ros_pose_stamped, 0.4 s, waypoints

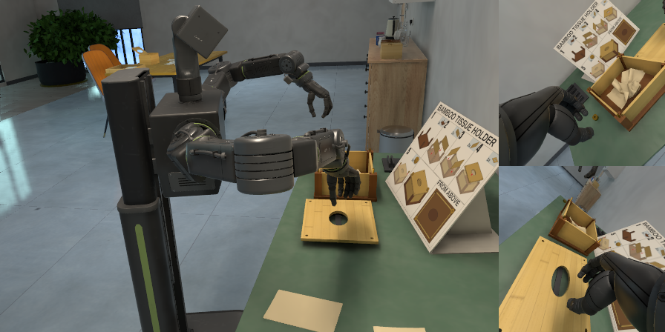R 416 -142 108, 1 1 -100, 58 81 1, 38, tips 13 14 105, 18 64 105, 3 65 105, -10 65 103, -24 66 92. L 448 309 205, 0 -1 -100, -92 39 0, 20, tips 12 -23 104, 18 -55 106, 3 -56 106, -11 -56 102, -23 -58 92. Base. Camera 191 -1106 592, 0 93 -37, 100 -3 -6
right_pose: {position: {x: 0.4160, y: -0.1422, z: 0.1076}, orientation: {x: 0.305, y: 0.952, z: 0.006, w: 0.004}}
right_gripper: {position: 0.0378}
right_thumb: {thumb_x: 0.0129, thumb_y: 0.0141, thumb_z: 0.1045}
right_index: {index_x: 0.0178, index_y: 0.0645, index_z: 0.1052}
right_middle: {middle_x: 0.0032, middle_y: 0.0646, middle_z: 0.1053}
right_ring: {ring_x: -0.0101, ring_y: 0.0649, ring_z: 0.1025}
right_little: {little_x: -0.0236, little_y: 0.0663, little_z: 0.0921}
left_pose: {position: {x: 0.4482, y: 0.3088, z: 0.2054}, orientation: {x: 0.553, y: -0.833, z: 0.004, w: 0.003}}
left_gripper: {position: 0.0201}
left_thumb: {thumb_x: 0.0122, thumb_y: -0.0228, thumb_z: 0.1043}
left_index: {index_x: 0.0178, index_y: -0.0554, index_z: 0.1056}
left_middle: {middle_x: 0.0031, middle_y: -0.0556, middle_z: 0.1056}
left_ring: {ring_x: -0.0107, ring_y: -0.0559, ring_z: 0.1019}
left_little: {little_x: -0.0233, little_y: -0.0578, little_z: 0.0921}
base: {forward: 0.0000, left: 0.0000, turn_left: 0.000}

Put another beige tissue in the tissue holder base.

right_pose: {position: {x: 0.3449, y: -0.2962, z: 0.0822}, orientation: {x: 0.348, y: 0.938, z: -0.002, w: 0.000}}
right_thumb: {thumb_x: 0.0130, thumb_y: 0.0144, thumb_z: 0.1045}
right_index: {index_x: 0.0178, index_y: 0.0640, index_z: 0.1051}
right_middle: {middle_x: 0.0032, middle_y: 0.0641, middle_z: 0.1053}
right_ring: {ring_x: -0.0101, ring_y: 0.0645, ring_z: 0.1025}
right_little: {little_x: -0.0236, little_y: 0.0659, little_z: 0.0921}
left_pose: {position: {x: 0.4481, y: 0.3085, z: 0.2055}, orientation: {x: 0.553, y: -0.833, z: 0.003, w: 0.003}}
left_thumb: {thumb_x: 0.0124, thumb_y: -0.0232, thumb_z: 0.1051}
left_index: {index_x: 0.0178, index_y: -0.0552, index_z: 0.1055}
left_middle: {middle_x: 0.0031, middle_y: -0.0556, middle_z: 0.1059}
left_little: {little_x: -0.0232, little_y: -0.0580, little_z: 0.0921}
